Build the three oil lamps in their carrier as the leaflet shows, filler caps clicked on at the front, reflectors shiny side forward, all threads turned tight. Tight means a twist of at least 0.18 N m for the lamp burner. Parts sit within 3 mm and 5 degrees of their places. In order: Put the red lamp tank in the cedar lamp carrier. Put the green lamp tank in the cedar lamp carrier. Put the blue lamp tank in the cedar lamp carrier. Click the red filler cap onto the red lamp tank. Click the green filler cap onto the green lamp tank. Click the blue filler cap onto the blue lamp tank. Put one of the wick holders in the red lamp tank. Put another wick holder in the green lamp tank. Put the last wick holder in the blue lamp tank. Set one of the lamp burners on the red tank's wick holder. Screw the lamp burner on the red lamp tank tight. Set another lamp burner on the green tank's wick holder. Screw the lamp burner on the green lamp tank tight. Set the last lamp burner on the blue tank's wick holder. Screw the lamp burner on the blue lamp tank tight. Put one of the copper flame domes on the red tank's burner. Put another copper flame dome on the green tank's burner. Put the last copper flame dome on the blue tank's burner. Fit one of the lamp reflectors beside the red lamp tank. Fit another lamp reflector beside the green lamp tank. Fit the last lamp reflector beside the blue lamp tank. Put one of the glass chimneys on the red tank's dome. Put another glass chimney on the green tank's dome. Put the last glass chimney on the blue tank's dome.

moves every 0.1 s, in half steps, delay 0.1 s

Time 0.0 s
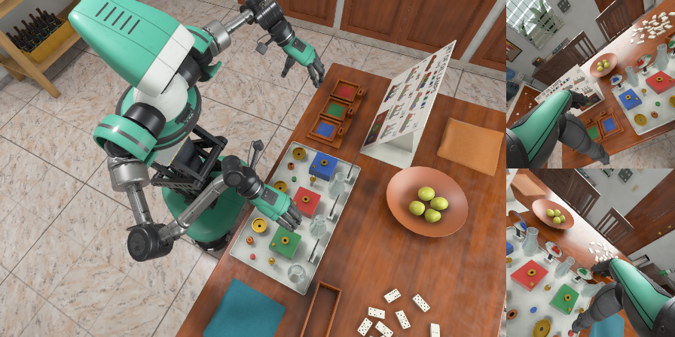C562 R496706324500600500590500457096t515488623i521606624m504606625r487607622l472604602e407702304 L519687429500600500410501543096t515512623i521394624m504394625r487393622l472396602e489679515

hold
B501498494
B504494480
B507489462
B510485447
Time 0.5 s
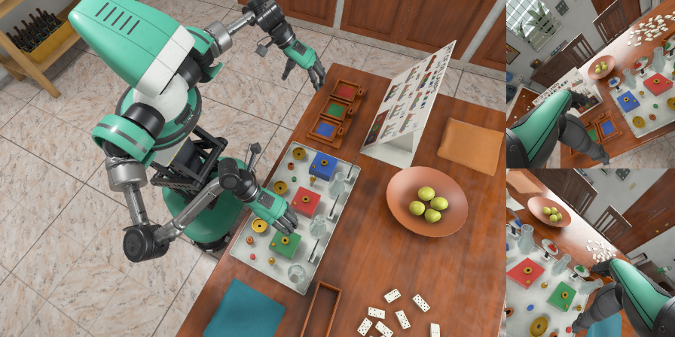C562 R491705317500600500588500452096t515488623i521606624m504606625r487607622l472604602e401702301 L519687421500600499412501548096t515512623i521394624m504394625r487393622l472396602e494679507

B511483441
B510484444
B508488455
B505493472
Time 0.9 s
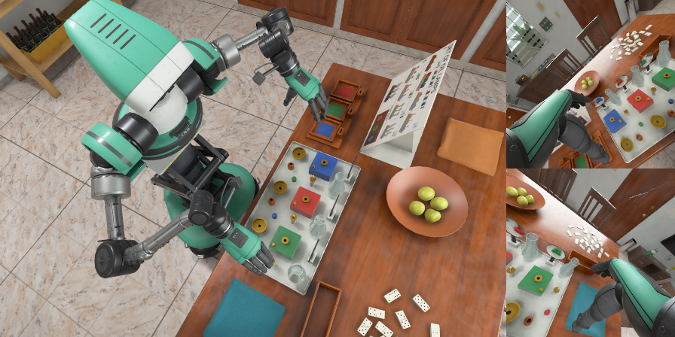C562 R473706294501600501579500439096t515488623i521606624m504606625r487607622l472604602e382702293 L517687392500600500421500561096t515512623i521394624m504394625r487393622l472396602e505679483

hold
hold
hold
hold
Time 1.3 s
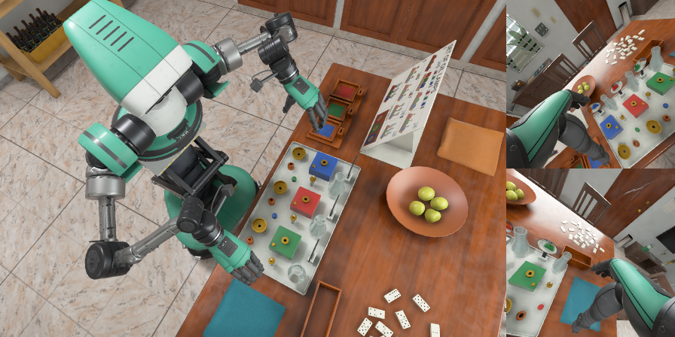C562 R471706293501600500578500438096t515488623i521606624m504606625r487607622l472604602e380702293 L517687390500600499422501562096t515512623i521394624m504394625r487393622l472396602e506679480

hold
hold
hold
hold
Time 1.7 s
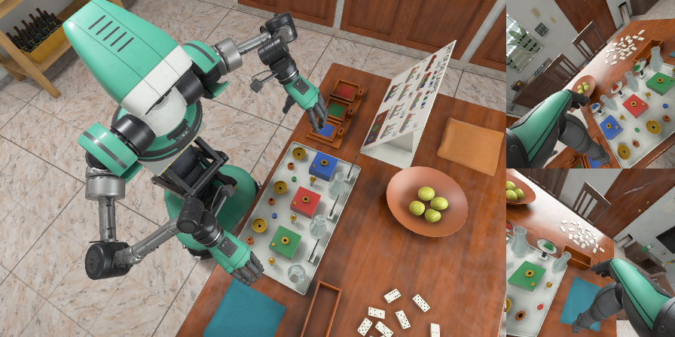C562 R471706293500600500578500438096t515488623i521606624m504606625r487607622l472604602e380702293 L517687389500600500422501562096t515512623i521394624m504394625r487393622l472396602e506679480

R482488495500502500500 L501516490500498500500t500499500r500504500l500503501
R462476488500506500500 L503534475t500488503i500506502m500503501
R435458479500510500500 L503558456500496500500t500499501i500502501m500502500r500502500l500501500
R419446475500512500500 L504574446500492500500t500490502i500504501m500503500r500501500l500500501
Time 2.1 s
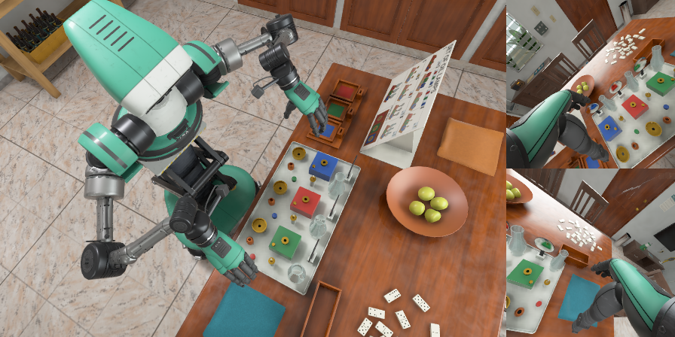C562 R464701291501600500576500435096t515488623i521606624m504606625r487607622l472604602e375700292 L517693385500600500421500561094t515506625i521398625m504396626r488397622l472398603e508681477

R408440470500514500500e429458492 L506584437500492500500t500503499i500499500l501502502
R406440471501514502500e427456496 L507586436500492500500i500499500
R406438471501514502500e426454502 L507586436499492498500l500499500
R406438471501514502500e424456507 L506586437499492498500l499498499
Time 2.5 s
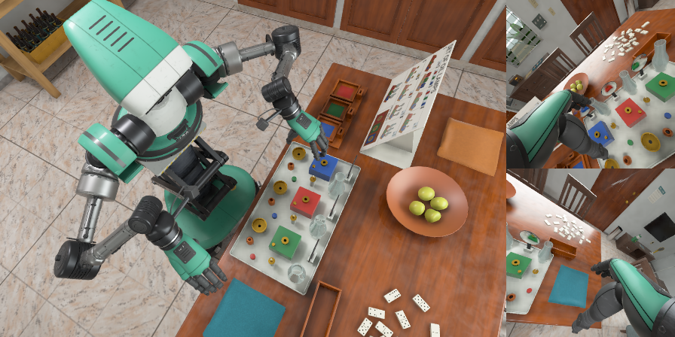C562 R445689285501600500569500428096t515488623i521606624m504606625r487607622l472604602e360692291 L519710372500600500417500556095t515508624i521398626m504397625r488397622l473400605e511686467

R405438472500514500500 L506588437500492500500
R405438472500514500500 L506590437500492500500
R406438471501514502500 L506592442499492498500e505530447
R408438470501514502500 L506594449499492498500e501530457
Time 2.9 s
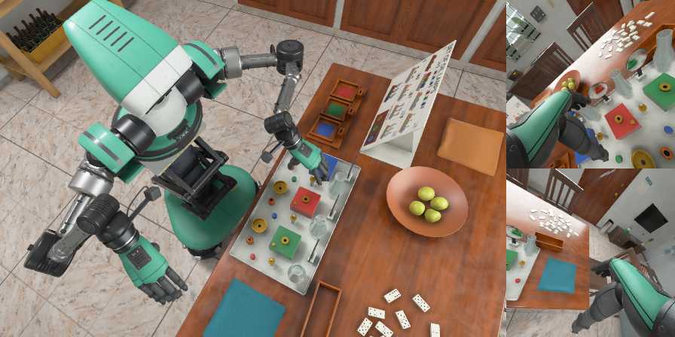C562 R428678281501600500562499422096t515488623i521606624m504606625r487607622l472604602e349686294 L519726361500600500415499552096t515508624i521398625m504397625r488397622l472398604e512691458

R408440470499514503500 L503596460e498534463
R410442474498514501500 L503596470499496498500e495538473
R428454479500510500500e469482515 L502580485e495532484
R448464485500508500500e475482513 L501556494
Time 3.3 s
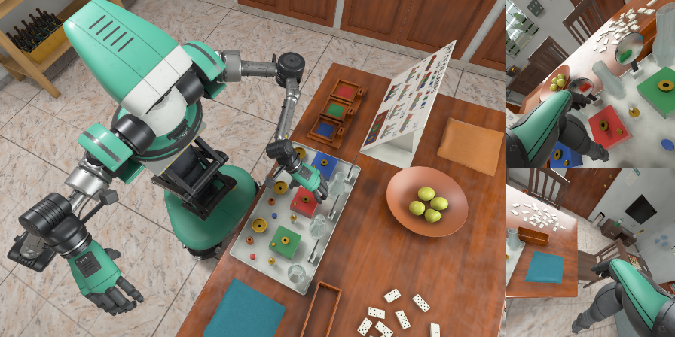C562 R409666276501600500554499416096t515488623i521606624m504606625r487607622l472604602e341682297 L520746353500600501413500549096t515508624i521398625m504397625r488397622l472398604e512698450

R471482492e488488507 L500530500
Re495494503 L500512500
hold
hold
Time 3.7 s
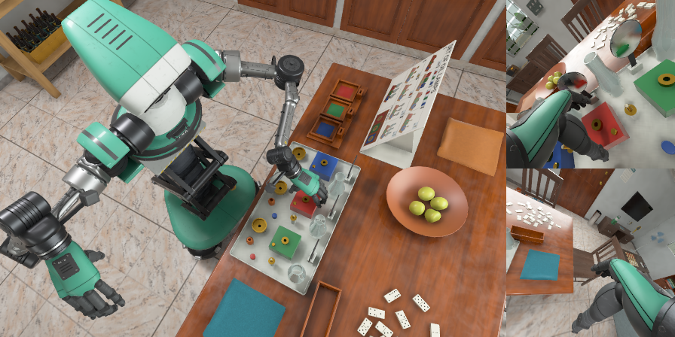C562 R404663274501600500552500415096t515488623i521606624m504606625r487607622l472604602e337680299 L520752352500600500413500549096t515508624i521398625m504397625r488397622l472398604e511701449

hold
hold
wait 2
L499516503
L500532504
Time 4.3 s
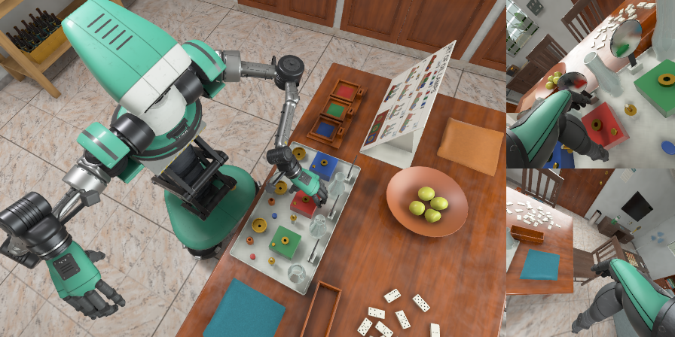C562 R404663274500600500552500415096t515488623i521606624m504606625r487607622l472604602e337680299 L520752352501600500413501549096t515508624i521398625m504397625r488397622l472398604e511701450

L500542504501500502500
L501538502
L500524500
hold
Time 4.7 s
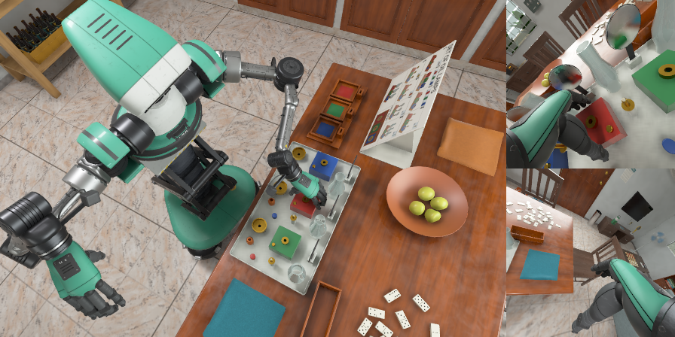C562 R404663274500600500552500415096t515488623i521606624m504606625r487607622l472604602e337680299 L520759353500600500413500549096t515508624i521398625m504397625r488397622l472398604e510704450

hold
L498500501
Lt500495501i500502500m500502500r500503500l501501501
Lt500493501i500504500m500505500r500505500l501503501
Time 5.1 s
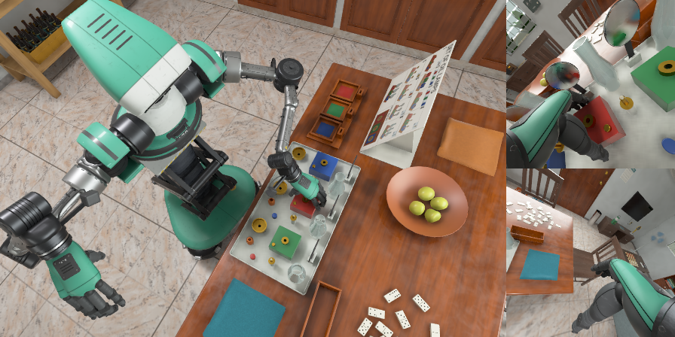C562 R404663274500600500552500415096t515488623i521606624m504606625r487607622l472604602e337680299 L520760353500600500413500549096t515508624i521398625m504397625r488397622l472398604e510704450

L500500500t500494500i500504500r500505500l500504502
Lt500496500i500504500m500505500r500505500l500505502
Lt500497500i500504500m500505500r500505500l500505502
L500500500t500495500i500501500m500505500r500505500l500505502
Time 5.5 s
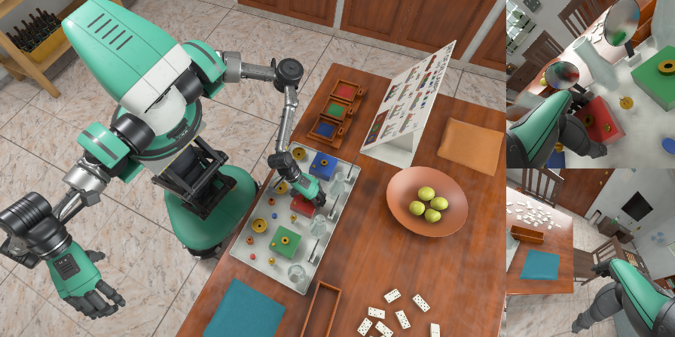C562 R404663274500600500552500415096t515488623i521606624m504606625r487607622l472604602e337680299 L520760353500600500413500549083t515501624i521404626m504404625r488404621l473408608e510704450

Lt499500500i500498500m500505500r500501500l499506501
Lt500488501i500505501m500502500r500502500l499498499
Lt500475500i500512501m500505500r500503500l500496499
Lt501464498i500518501m500508500r500505500l500493498
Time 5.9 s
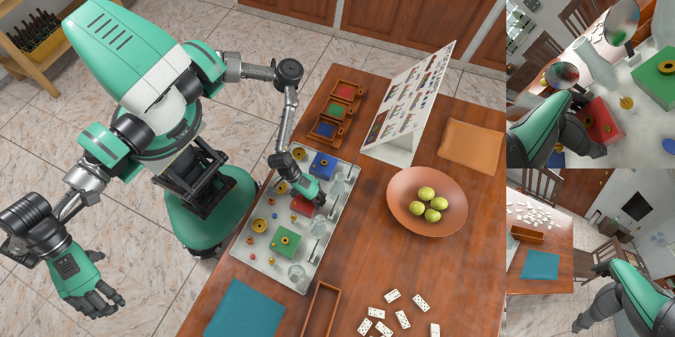C562 R404663274500600500552500415096t515488623i521606624m504606625r487607622l472604602e337680299 L520760353500600500413500549080t516500625i521405626m504405625r488405621l473412610e510704450

Lt501466498i500516501l500496499
Lt501466497i499517500m500510499r500506501l499500500
L500496500
L500490500
L500472500
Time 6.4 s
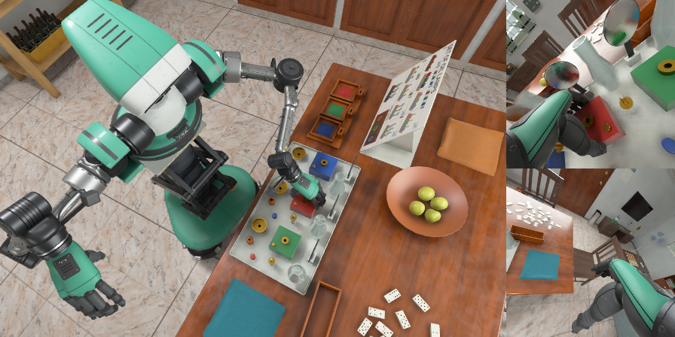C562 R404663274500600500552500415096t515488623i521606624m504606625r487607622l472604602e337680299 L520760353500600501413499549078t516498625i520405625m504405625r487405622l472408608e510704450

L501450502
L502420511
L503402527
L504410552t499468497i500518501r501505500e506460551
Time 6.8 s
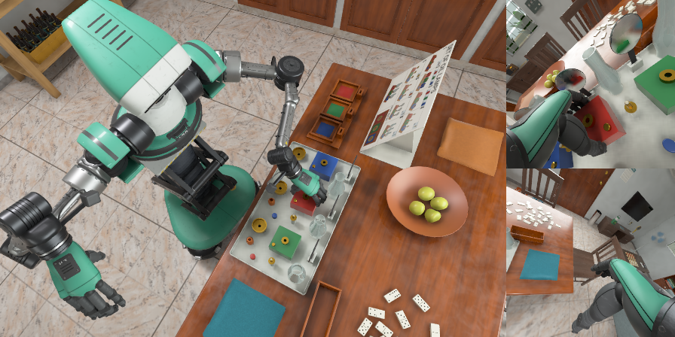C562 R404663274500600500552500415096t515488623i521606624m504606625r487607622l472604602e337680299 L521751354500600500413500549078t516498625i520405625m504405625r487405622l472408608e511701451

Re500498500 L508434577e500466575
L513466600502500499500e487476600
L518486611501500497500e473482611
R498498501 L521498617e460482617
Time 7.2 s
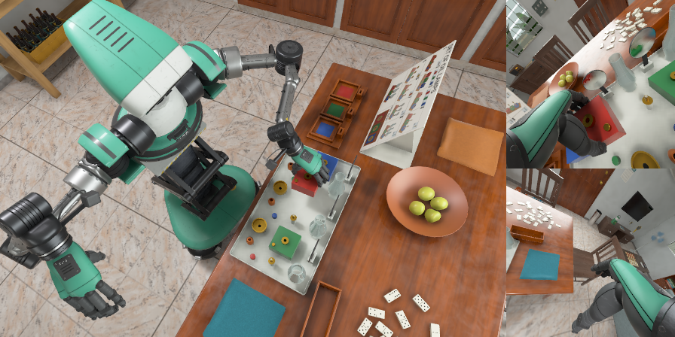C562 R404663274500600500552500415096t515488623i521606624m504606625r487607622l472604602e337680299 L523737371501600500413501549078t516498625i521405625m504405625r487405621l472408608e509694471

L526502616502500499500e451480613
L532500612502500499500
L537502611502500499500
L542500608t498468497i500518501m501510500
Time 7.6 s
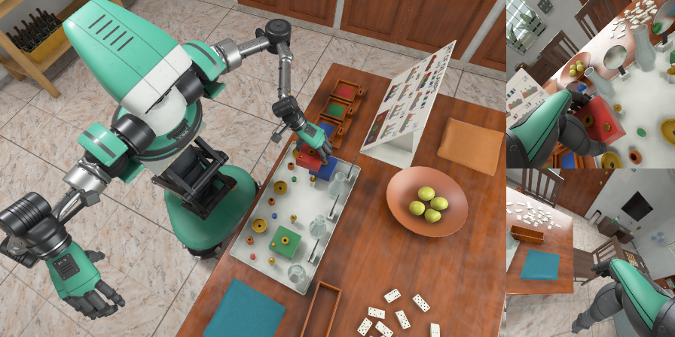C562 R404663274500600500552500415096t515488623i521606624m504606625r487607622l472604602e337680299 L528738391502600500413502549078t516498625i521405625m504405625r487405621l472408608e502691489

L545502609502500499500
L548500607
L550500606501498497500
L551500605
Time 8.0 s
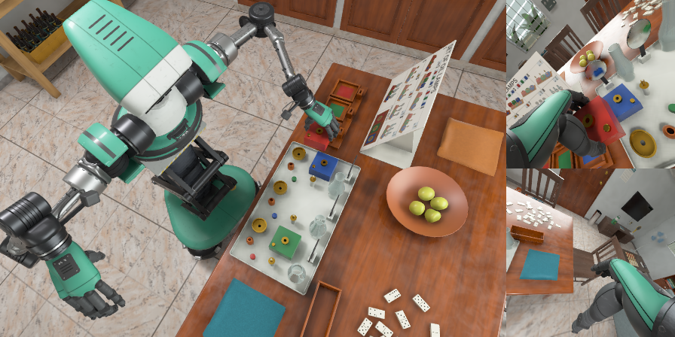C562 R404663274500600500552500415096t515488623i521606624m504606625r487607622l472604602e337680299 L539738416503600501413502549078t515498625i521405625m504405625r488405621l472408608e484684508

L551500605501500497500e441486537
L551500605e446494531
L551500605501500497500e454494524
L551500605
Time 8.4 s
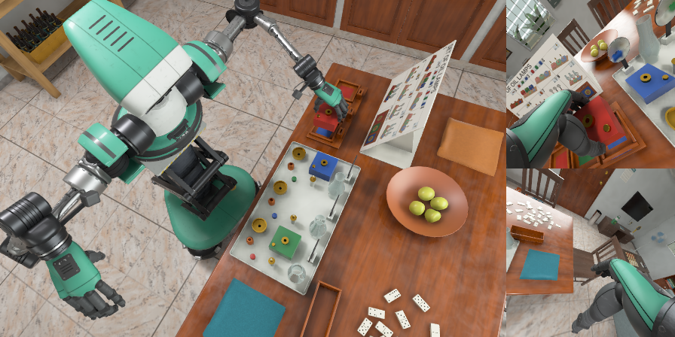C562 R404663274500600500552500415096t515488623i521606624m504606625r487607622l472604602e337680299 L549739434505600501413504549078t514498625i521405625m504405625r488405621l472408608e475682514

L551502605
L553500604501500497500
L553500604502500496500t501468498r500506501
L551502605
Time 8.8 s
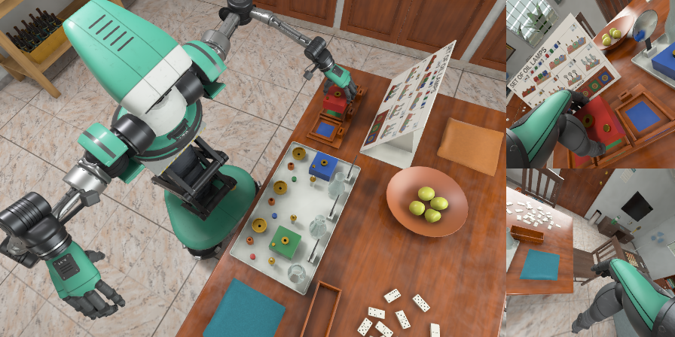C562 R404663274500600500552500415096t515488623i521606624m504606625r487607622l472604602e337680299 L560739455506600501413505549078t514498625i521405625m504405625r488405621l472408608e469680517

L549508601
L547522593501500497500
L542536582e516520495
L525546555
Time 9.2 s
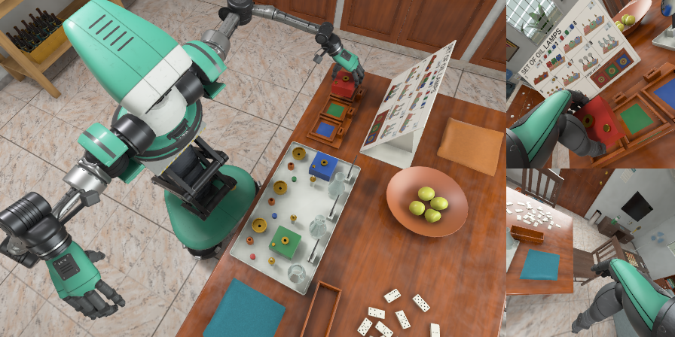C562 R404663274500600500552500415096t515488623i521606624m504606625r487607622l472604602e337680299 L571741476507600502413505549078t515498625i521405625m504405625r487405622l472408608e470681517

L511546526
L501530506
L500510500502498499500
L499498498t502467498r500505500
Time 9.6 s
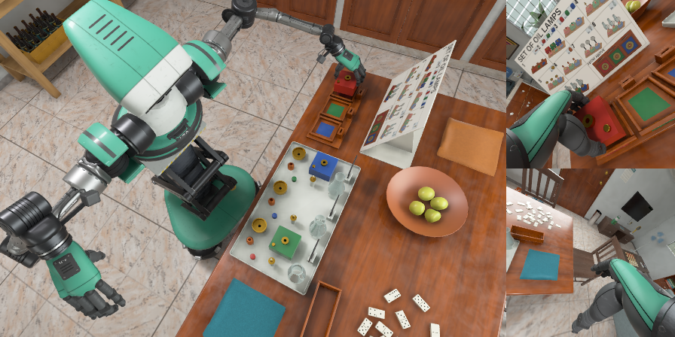C562 R404663274500600500552500415096t515488623i521606624m504606625r487607622l472604602e337680299 L575750483508600502413506549078t515499625i521406626m504405625r487405622l472408608e472683516

L497498499502500499500
hold
hold
hold
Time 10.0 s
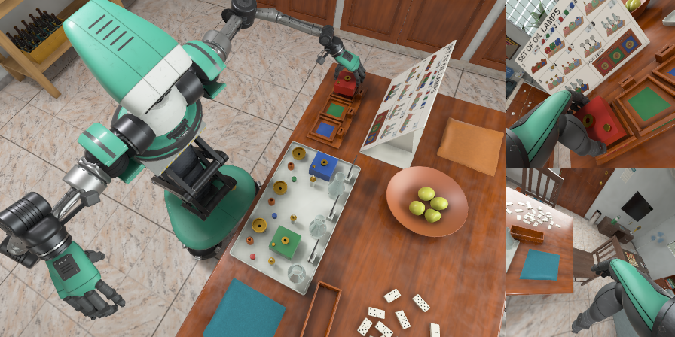C562 R404663274500600500552500415096t515488623i521606624m504606625r487607622l472604602e337680299 L575751483508600503413506549078t516498625i521405625m504405625r487405622l472408608e472683516

hold
hold
L499496498
hold
hold
L500498500
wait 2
L499504498500502500500
L499510498503504501500
L500512500t500467497r501505500
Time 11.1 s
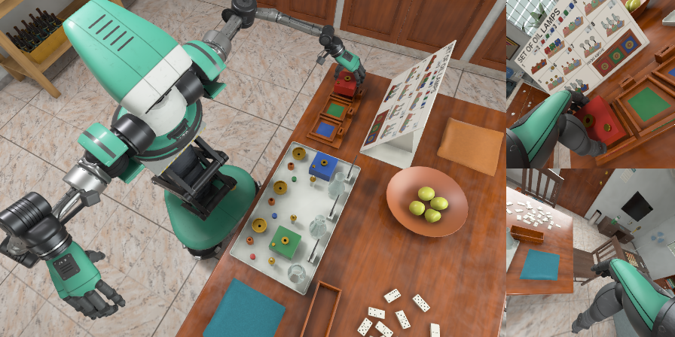C562 R404663274500600500552500415096t515488623i521606624m504606625r487607622l472604602e337680299 L575751483508600503413506549078t516498625i521405625m504405625r487405622l472408608e473683516

L500512500
L497508499
hold
L496500500
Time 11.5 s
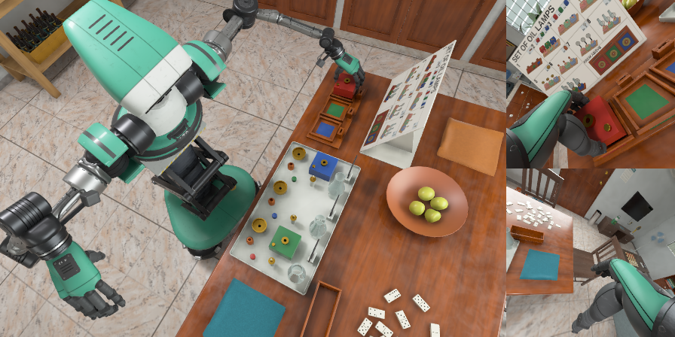C562 R404663274500600500552500415096t515488623i521606624m504606625r487607622l472604602e337680299 L575754482508600504414505550078t516498625i521405625m504405625r488405621l472408608e473683515

L497502499
L499504498500500504500
L502506499498500508500
L506508501496500509500
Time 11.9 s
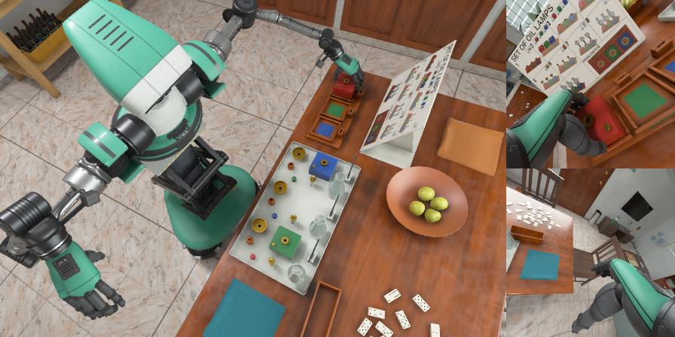C562 R404663274500600500552500415096t515488623i521606624m504606625r487607622l472604602e337680299 L574754482506600504414503550078t516498625i521405625m504405625r488405621l472408608e474684515

L506512501496500509500
L506512501497500507500
L503510501
hold
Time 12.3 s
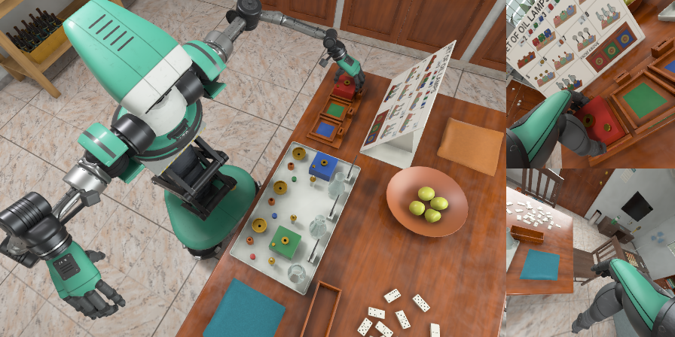C562 R404663274500600500552500415096t515488623i521606624m504606625r487607622l472604602e337680299 L575757483501600502413500550078t516498625i521405625m504405625r488405621l472408608e477685513

L498500501501500502500
hold
L500498500
L500500500t499476499i500514501m500508500r500505501
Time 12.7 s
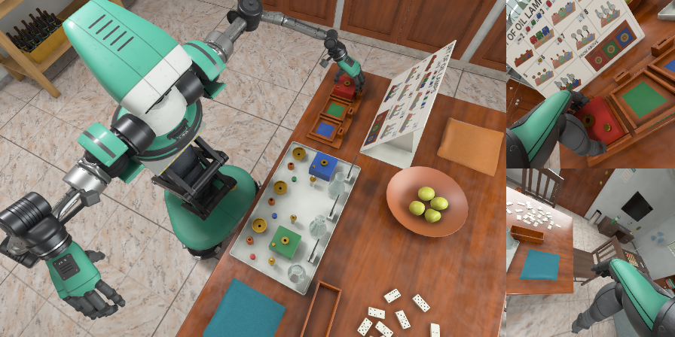C562 R404663274500600500552500415096t515488623i521606624m504606625r487607622l472604602e337680299 L575758483500600502413499550078t516498625i521405625m504405625r488405621l472408608e477685513

L500498500t500492500i500505500m500503500r500502500
Lt500501500i500499500m500499500r500499500
L500494500i500498500m500498500r500498500l500498499
L500490500t500501500i500498500m500498500r500497500
